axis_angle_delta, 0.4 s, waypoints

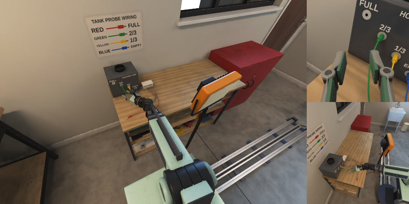R 737 47 950, 88 44 -17, 47 -85 23, 36. Base. Camera 27 137 1623, 61 -28 -74, -41 -91 0

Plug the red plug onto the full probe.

position: -5.2 -0.1 -3.4; rotation: -0.25 0.39 0.89 30.1
base: 0.0 0.0 0.0
